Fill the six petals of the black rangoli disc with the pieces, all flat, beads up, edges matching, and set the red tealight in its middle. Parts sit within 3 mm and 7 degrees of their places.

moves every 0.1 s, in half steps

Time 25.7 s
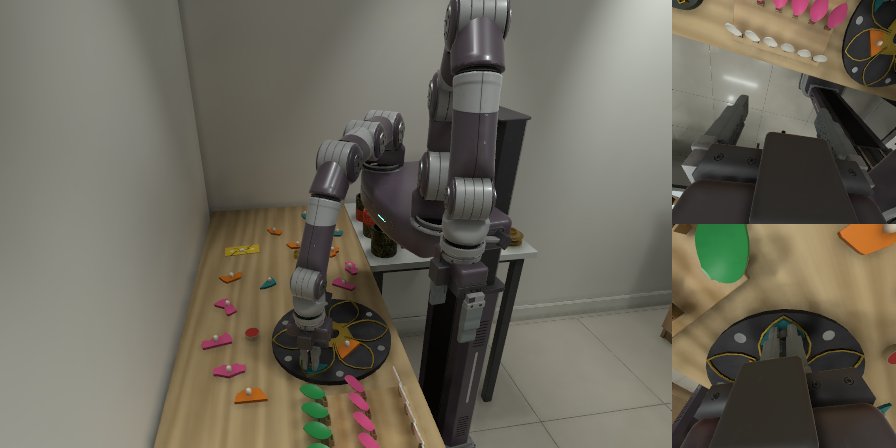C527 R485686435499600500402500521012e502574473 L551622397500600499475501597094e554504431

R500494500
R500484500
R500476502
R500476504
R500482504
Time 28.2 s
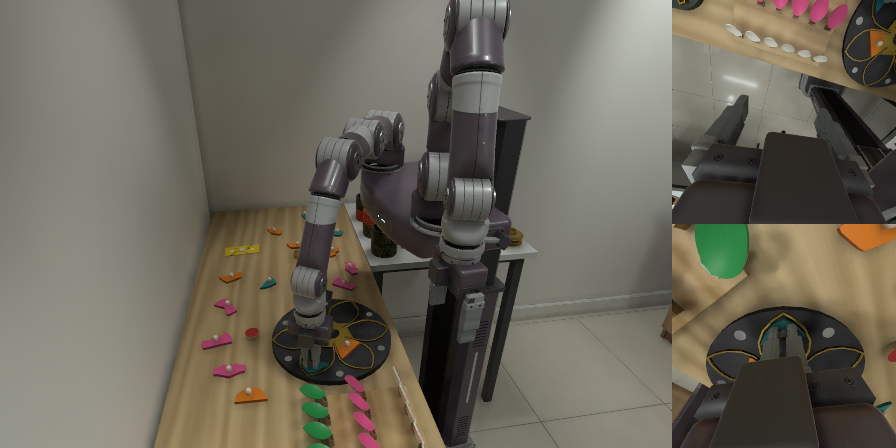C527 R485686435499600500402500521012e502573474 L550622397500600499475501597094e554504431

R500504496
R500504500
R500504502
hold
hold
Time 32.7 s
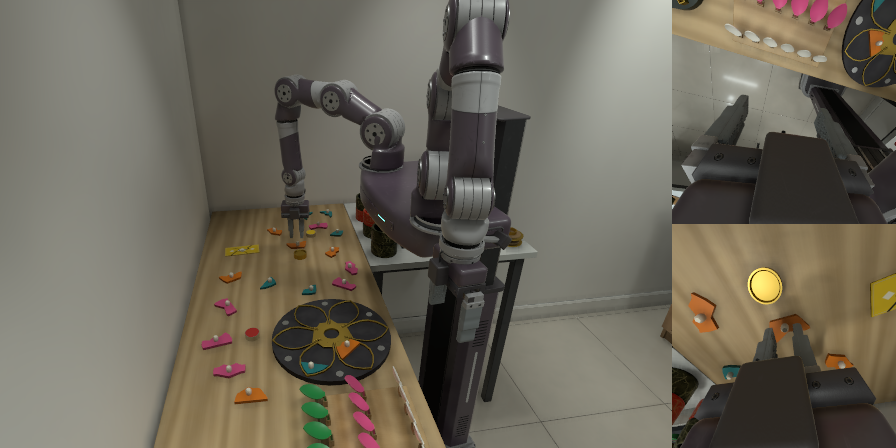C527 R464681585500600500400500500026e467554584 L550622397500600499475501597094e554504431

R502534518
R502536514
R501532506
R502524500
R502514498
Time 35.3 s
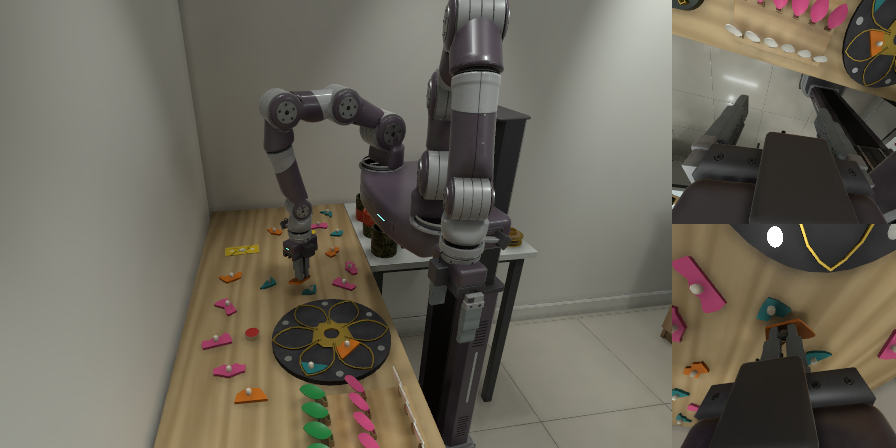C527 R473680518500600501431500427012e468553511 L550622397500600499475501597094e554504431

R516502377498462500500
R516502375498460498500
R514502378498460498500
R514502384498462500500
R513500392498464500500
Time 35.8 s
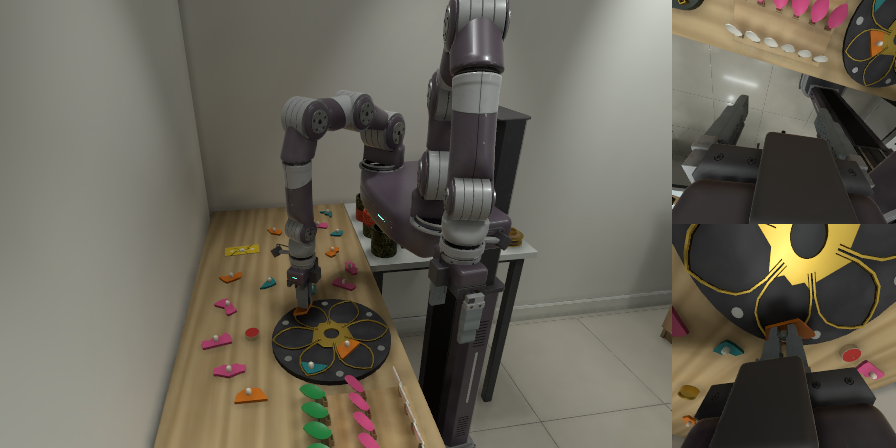C527 R478680482500600501465501406012e484554489 L550622397500600499475501597094e554504431

R511500406498468500500
R511500420498474500500
R507500441498482500500
R504500463498488500500
R502500482
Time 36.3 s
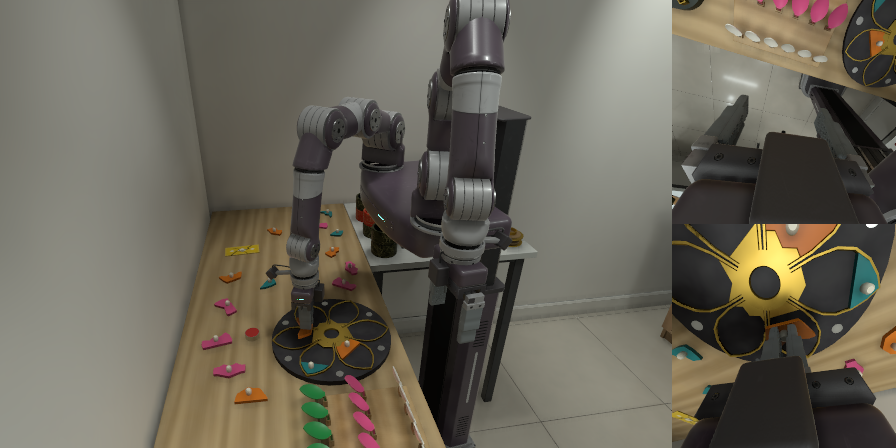C527 R481681463500600500486500401012e492557482 L550622397500600499475501597094e554504431

hold
hold
R500498502
hold
R500502502
R498510502
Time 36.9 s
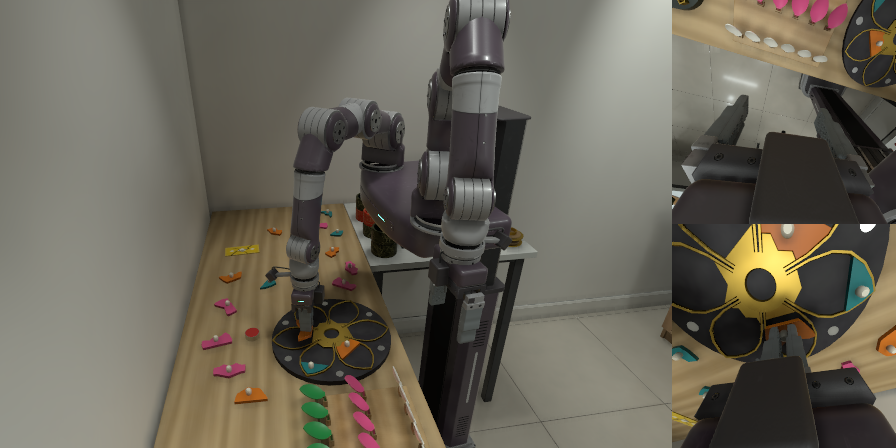C527 R481681462500600500486500401012e492558481 L550622397500600499475501597094e554504431

R496514502
R498516502
R500514502
R502512502
R502508502
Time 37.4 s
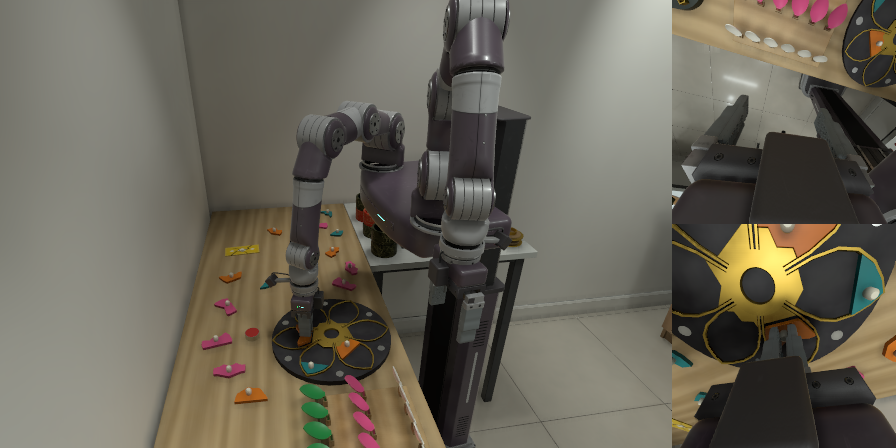C527 R480685462500600500486500401012e492562481 L550622397500600499475501597094e554504431

R504506504
R506506503
R504506504
hold
hold
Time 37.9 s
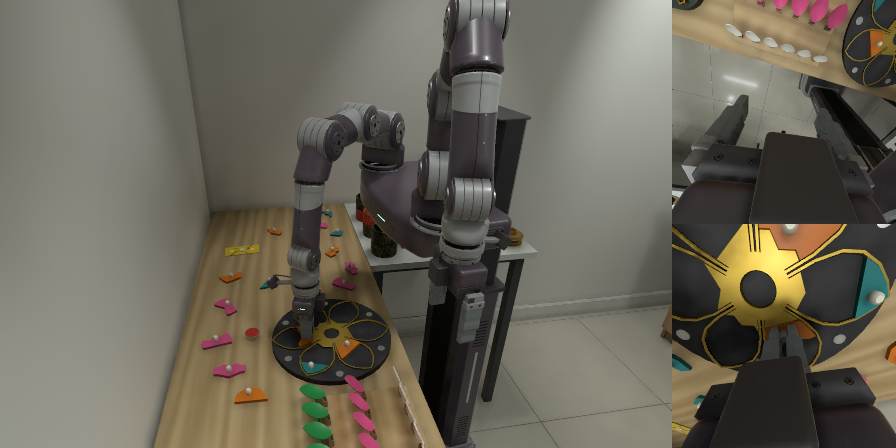C527 R481687462500600500486500401012e492563481 L550622397500600499475501597094e554504431

R500500502
hold
hold
R502500502500500500510
R502500502500500500507
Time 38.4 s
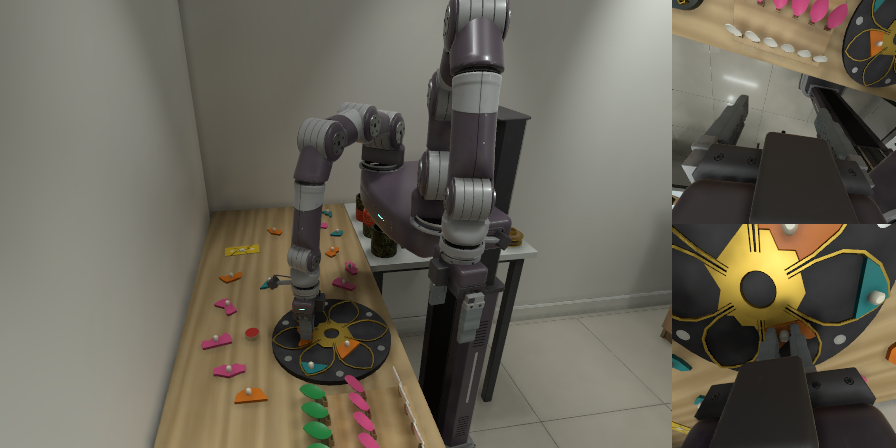C527 R481687462500600500486500401022e492564480 L550622397500600499475501597094e554504431

R500498502
hold
R500492502
R502482502
R501472510500502500500
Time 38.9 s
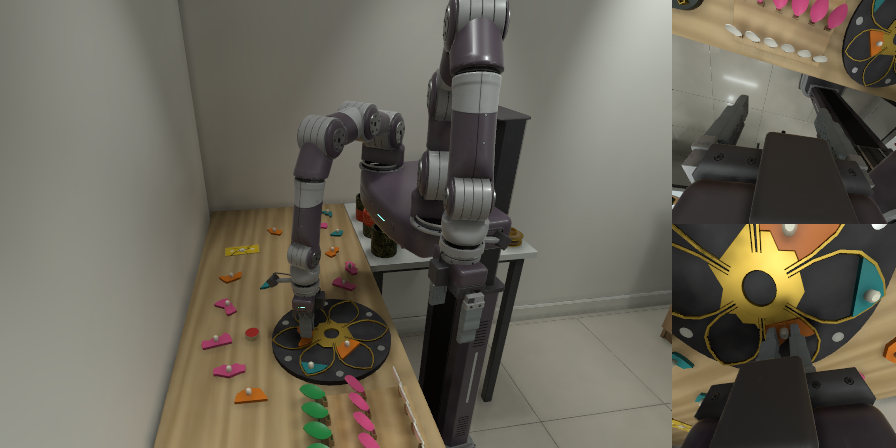C527 R481685462500600500486500401019e492562481 L550622397500600499475501597094e554504431

R503468526500506500500
R504472552500514500507
R503480580500524500500
R504490602500530500500
R506496616500532500500
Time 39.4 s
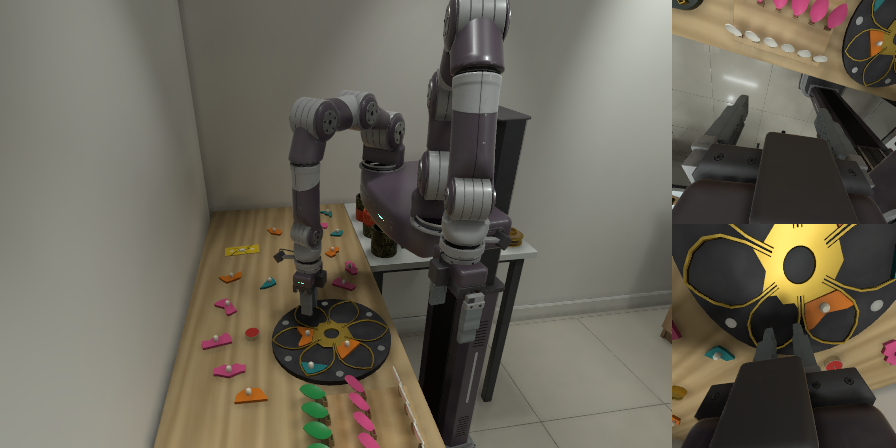C527 R482680481500600500467499406026e488554487 L550622397500600500475500597094e554504431

R508498622500534500500
R509498624502534500500
R507500624502534500500
R507500624500534500500
R509500624502534500500
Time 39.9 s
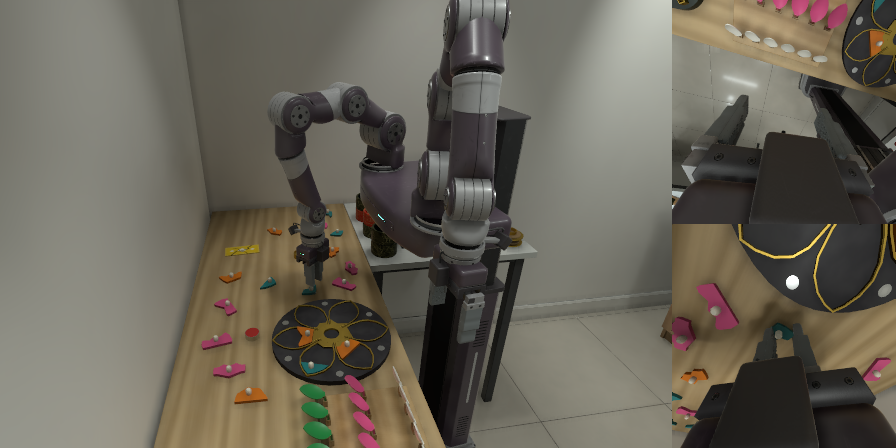C527 R483679514500600499439499421026e473554505 L550622397500600500475500597094e554504431

R506500622502534502500
R509500624502534502500
R511498624502534500500
R516500623502534500500
R522500622502536500500
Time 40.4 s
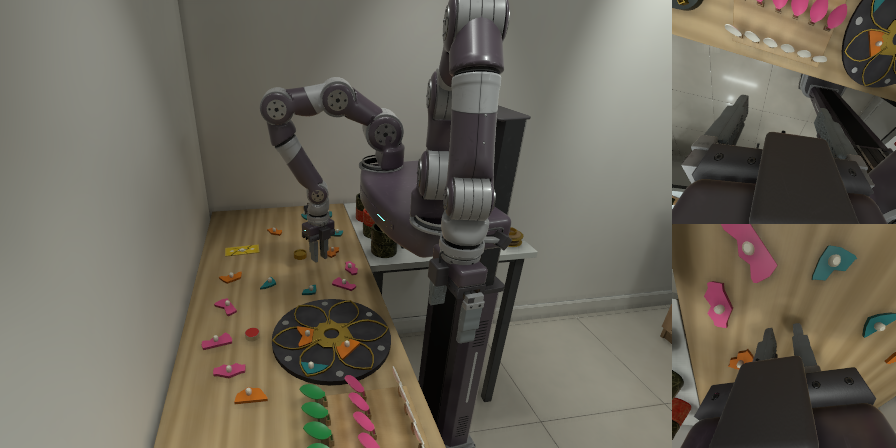C527 R486679547500600499417499444026e460557543 L550622397500600500475500597094e554504431

R531500613502534500500
R540500604502532500500
R541500588502526500500
R536500570502522500500e546506613 Le500500502
R530500549504516500500
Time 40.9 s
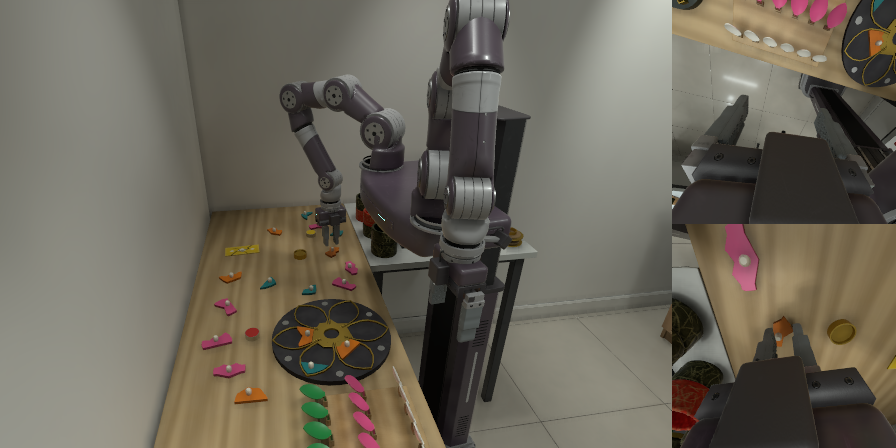C527 R495679569500600498406499465026e470559584 L550622397500600499475500597094e554504431

R518500532504510500500
R510500517
hold
hold
R500500500500500500500
hold
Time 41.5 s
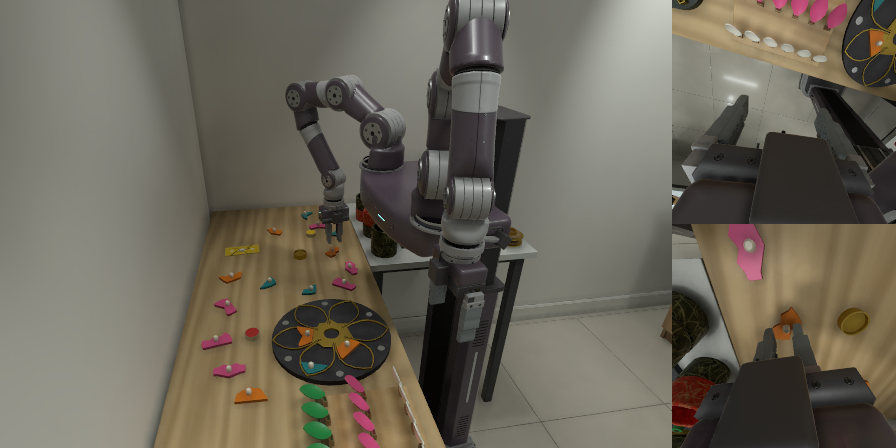C527 R498679573500600500405500469026e474559591 L550622397500600499475501597094e554504431

hold
hold
R500498500
R500498498
hold
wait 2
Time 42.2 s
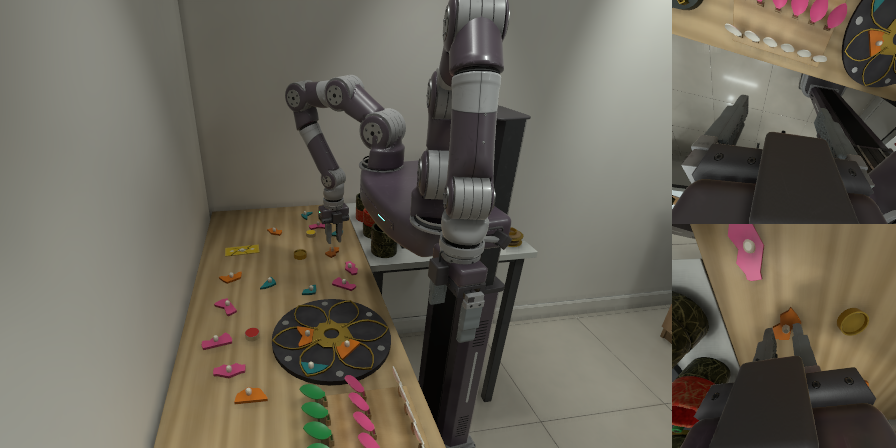C527 R497679573500600500405500469026e474559591 L550622397500600499475501597094e554504431

R497508508
R496520515
R494532519
R494536517
R497534510
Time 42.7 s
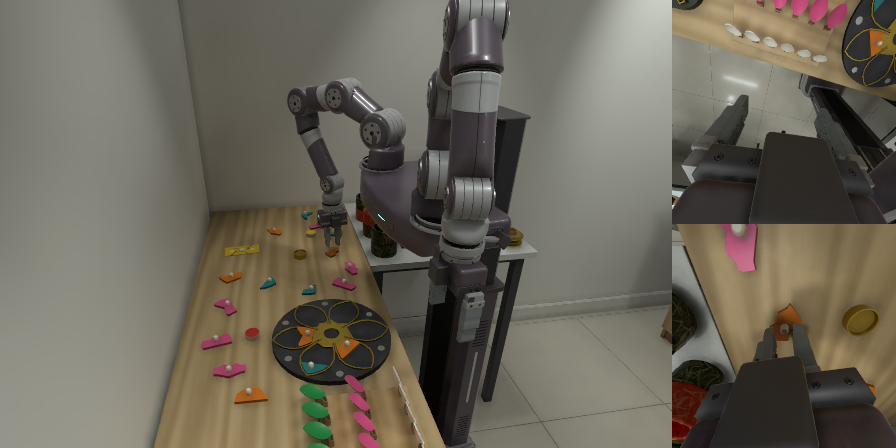C527 R496686577500600500405500469026e475565594 L550622397500600499475501597094e554504431

R500528504
R500520500
R500512498500500500482
hold
hold
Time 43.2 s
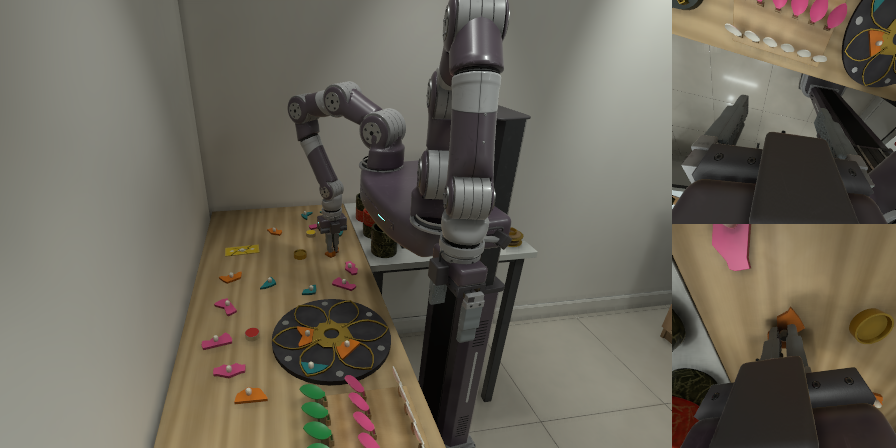C527 R496691577500600500405500469012e475570594 L550622397500600499475501597094e554504431

hold
R500498500500500500496
R500486500
R500472500
R499458490500506500500
R493450477500514500500
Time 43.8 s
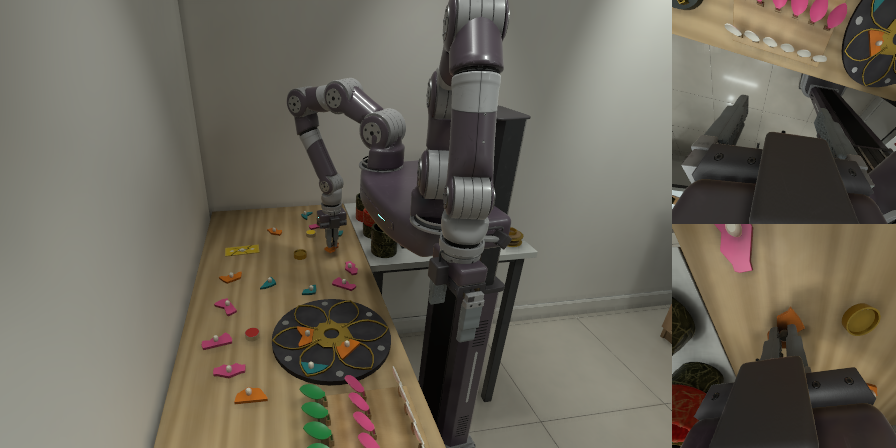C527 R495684576500600500404500472012e475564593 L550621397500600499475501597094e554504431

R482458448500524500500
R472474419500532500500
R466490395500536500500
R464498383500540500500
R471502376498542502500
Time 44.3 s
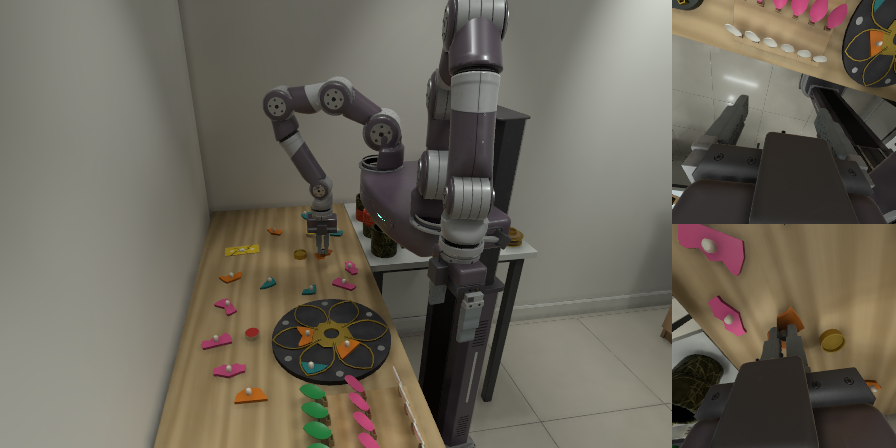C527 R487679551500600501400500504012e461559558 L550622397500600499475501597094e554504431

R481502373498542502500
R491502374498542500500
R497500373498544500500
R503500375496544500500
R505500373496542500500
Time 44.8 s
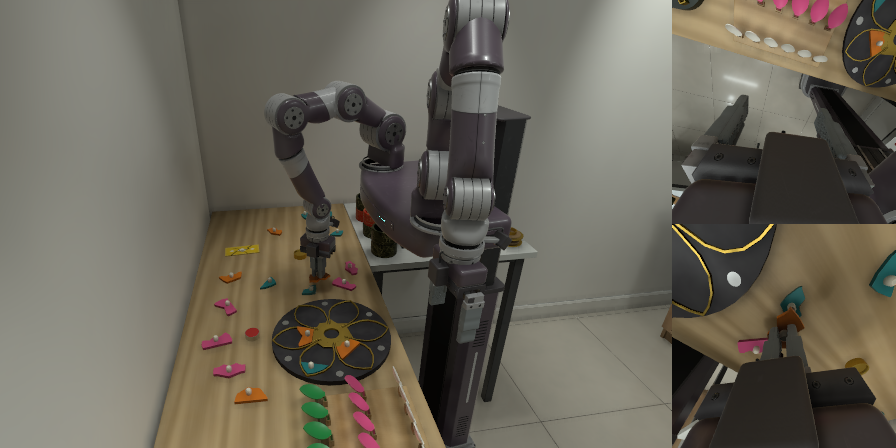C527 R486680517500600501409499542012e470556510 L550622397500600499475501597094e554504431

R507502374498542500500
R507502372498544500500
R509502372498542498500
R507500374498542498500
R508500376498542500500
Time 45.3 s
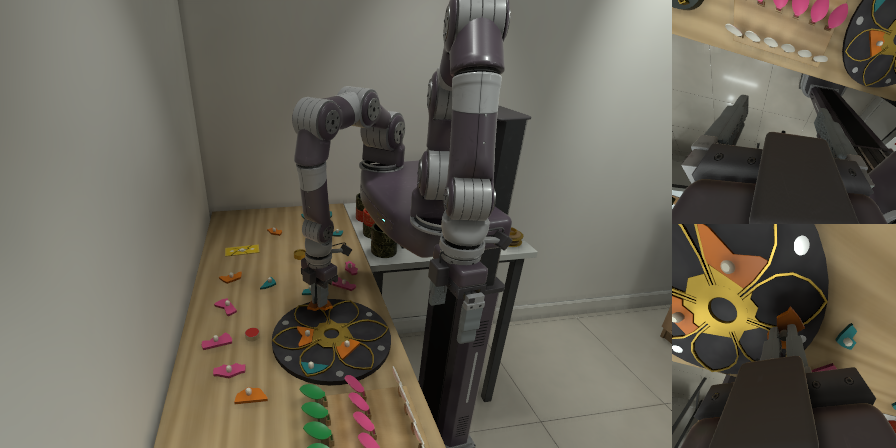C527 R488680483500600501432499574012e489554487 L550622397500600499475501597094e554504432

R506500376498542500500
R506500380498540500500
R505500387498538502500
R507500407498532500500
R505500427498524500500
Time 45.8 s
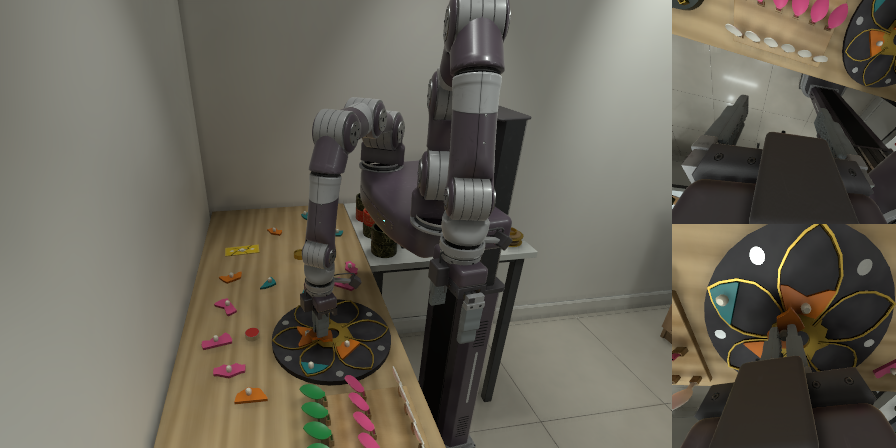C527 R490681457500600501458499591012e500558478 L550622397500600499475501597094e554504432

R504500451498516500500
R503500471498508500500
R501498488
hold
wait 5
R500498504
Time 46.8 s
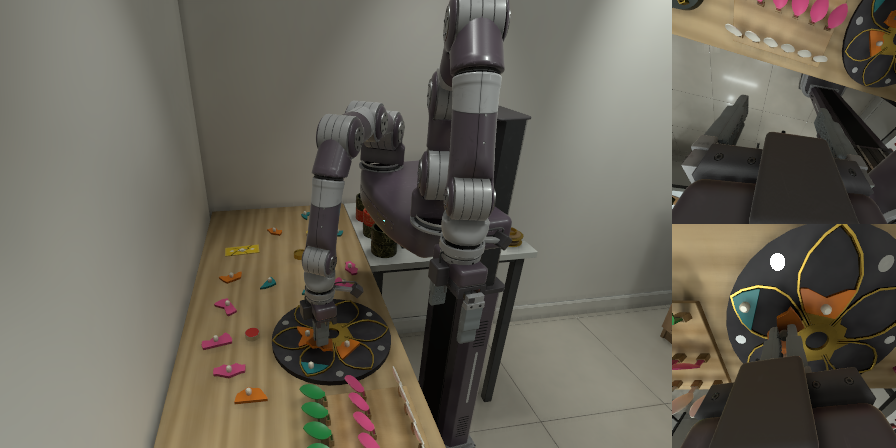C527 R490681449500600500465500594012e502560476 L550622397500600499475500597094e554504432

hold
hold
hold
R502508500
R502516498
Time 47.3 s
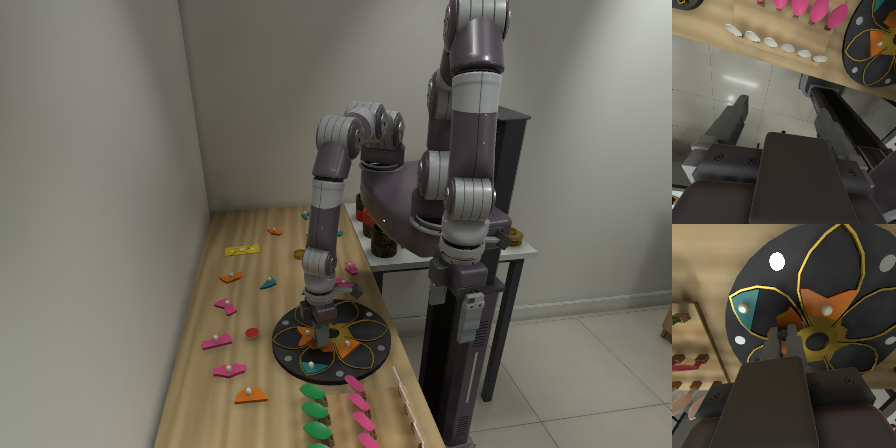C527 R491682449500600500465500594012e502561476 L550622397500600499475501597094e554504432

R500516498
R500514502
R500512502
R502510502
R503508506
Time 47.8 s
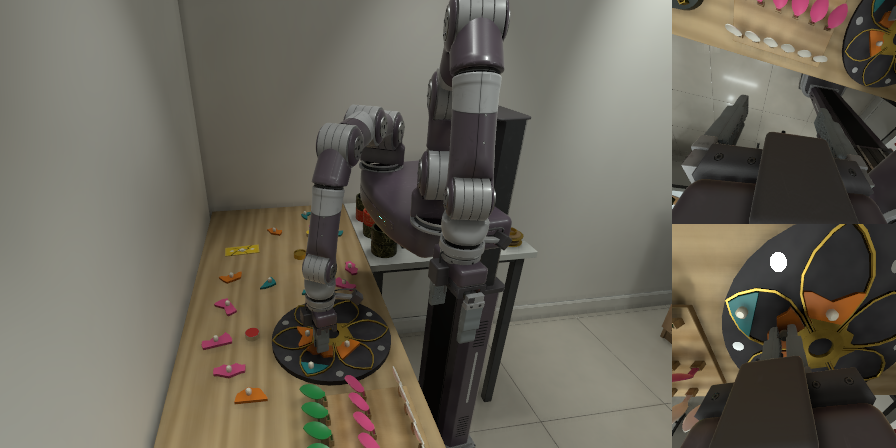C527 R490685449500600500465500594012e502565475 L550622397500600499475501597094e554504432

R503506508
R501506506
R500504504
R500502502
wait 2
R500498502
hold
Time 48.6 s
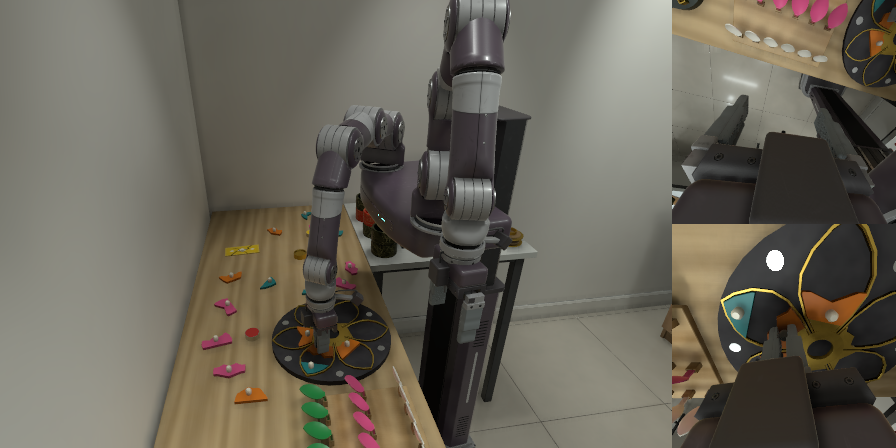C527 R491687449500600500465500594012e502566475 L550622397500600499475500597094e554504432

hold
hold
R500498502500500500510
R500498502500500500507
hold
hold
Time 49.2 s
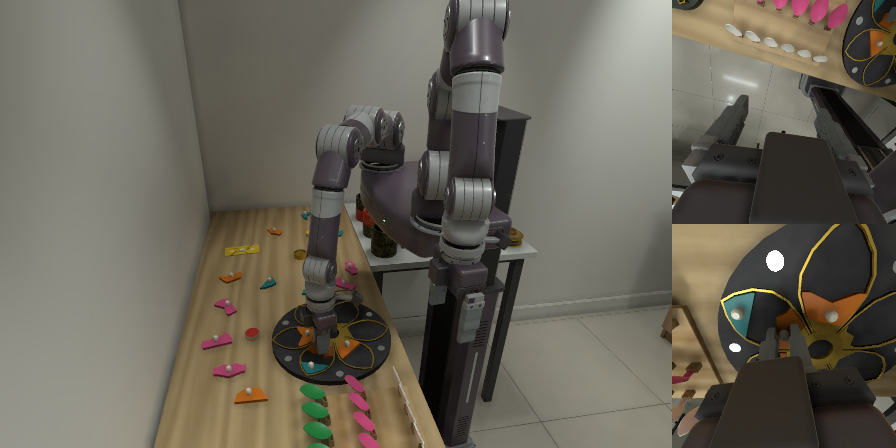C527 R491687449500600500465500594019e502566475 L550622397500600499475501597094e554504432

R500496502
R502484502
R501474510500498500500
R500468530500494500500
R497470557500490500500
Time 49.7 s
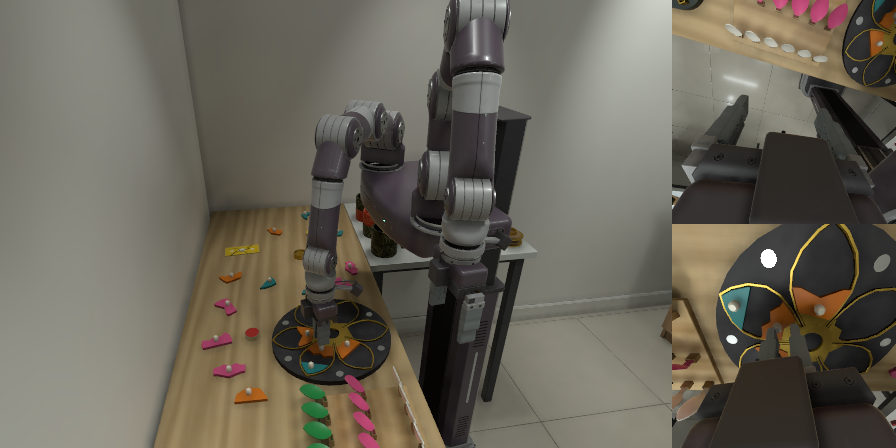C527 R490681453500600500462500593019e501561476 L550622397500600500475500597094e554504432

R496480587500484500500
R495490611500482500507
R494496624500480500500
R493498626502478500500
R493498628502478500500
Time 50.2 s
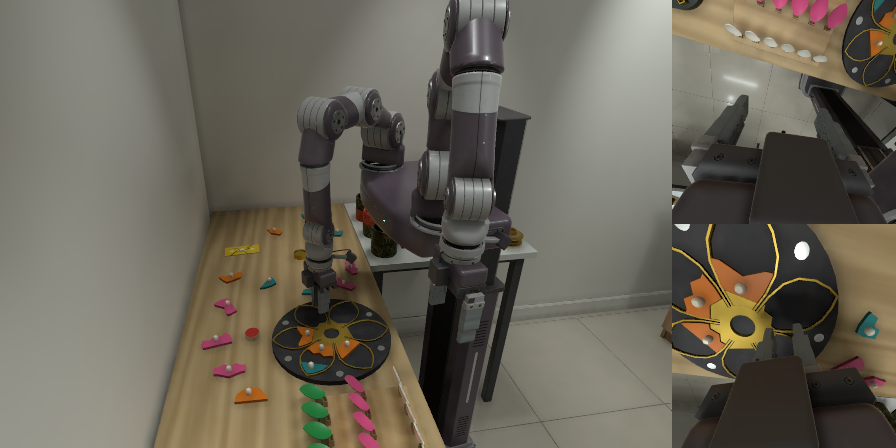C527 R489680483500600499446500584026e492553485 L550622397500600500475500597094e554504432

R493498628500478500500
R495500629500478500500
R495500629502478500500e426512573 Le500500502
R493500628502478502500
R493500628502478502500
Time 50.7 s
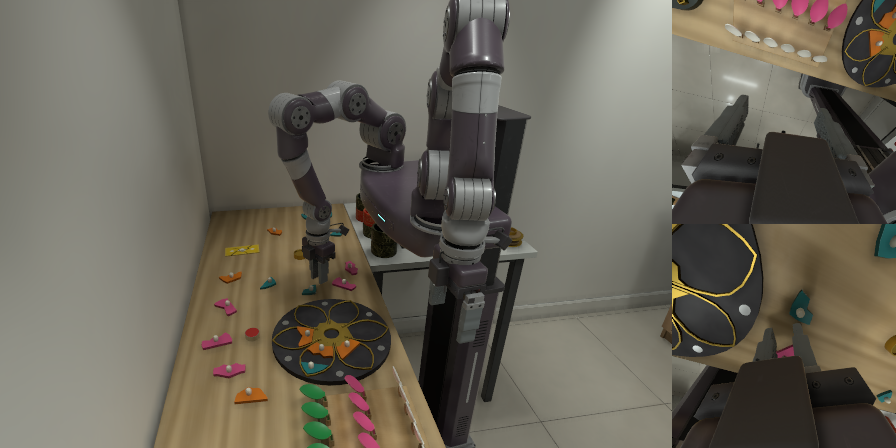C527 R487679517500600499430501572026e473555505 L550622397500600500475500597094e554504432

R493500626502478502500
R493500628502478500500
R495500627502478500500
R495500627502478502500
R493500626502478502500
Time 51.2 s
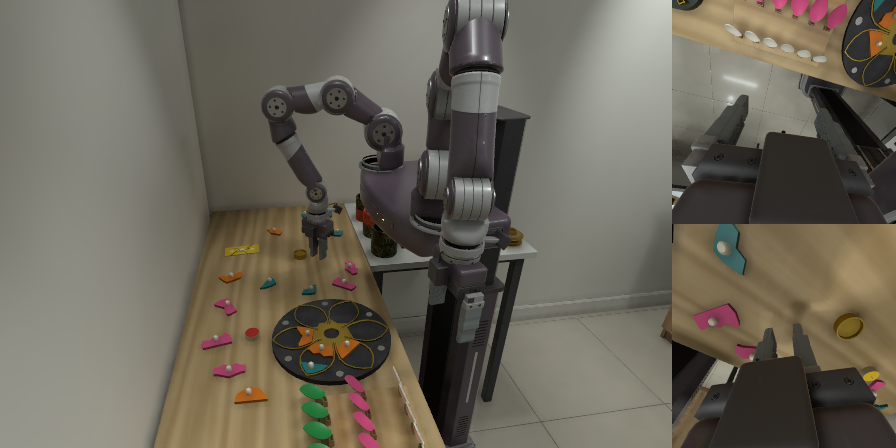C527 R485679551500600499417501556026e461557549 L550622397500600500475500597094e554504432

R493500626502478502500
R493500626502480500500
R493500628502480500500
R491500626502478500500
R491500626502478500500
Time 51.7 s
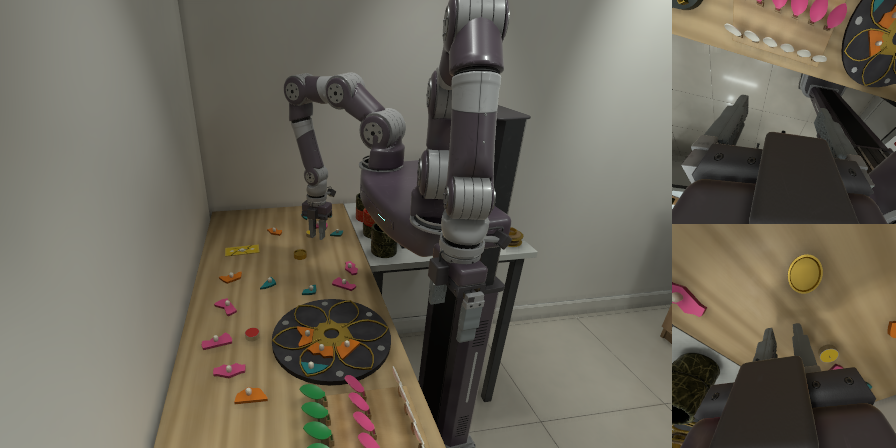C527 R483679584500600499408501538026e473554588 L550622397500600499475500597094e554504432

R491500628502478502500
R491500626502478502500
R492498618502480500500
R490498606502482500500
R492498588502486500500
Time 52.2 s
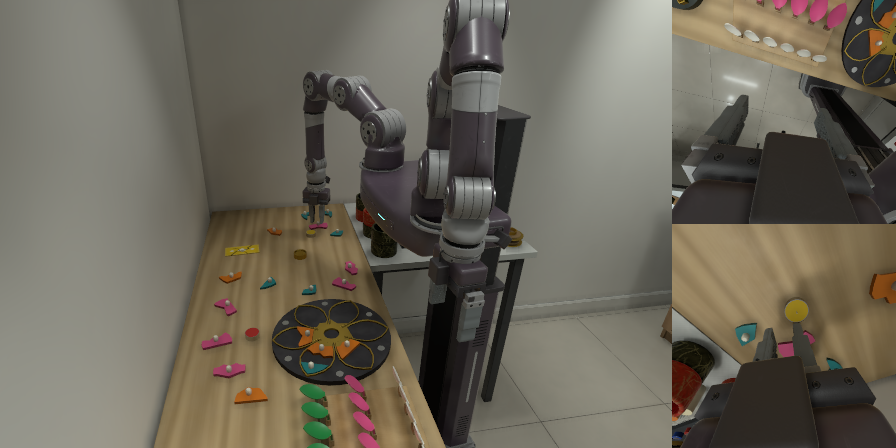C527 R482680612500600500402500522026e486553606 L550621397500600499475501597094e554504432

R492498569500490502500
R495498547500494502500
R499498524502496500500
hold
R500500500
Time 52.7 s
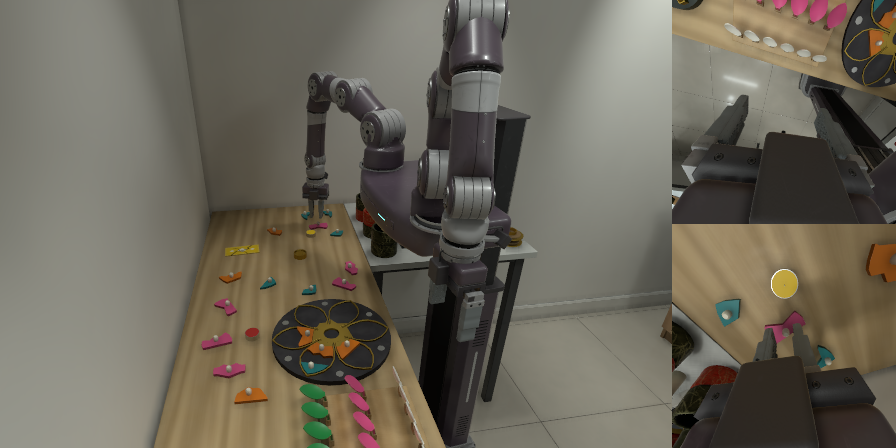C527 R480679623500600500401500517026e490555609 L550621397500600499475501597094e554504432

hold
hold
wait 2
R502498498
R502498496
hold
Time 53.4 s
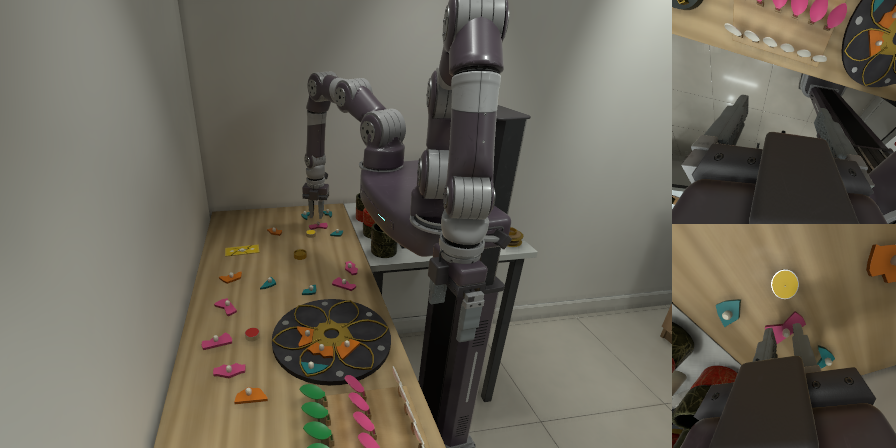C527 R480680623500600500401500517026e490555609 L550621397500600499475501597094e554504432

hold
hold
R500498500
R500496500
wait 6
R503508510
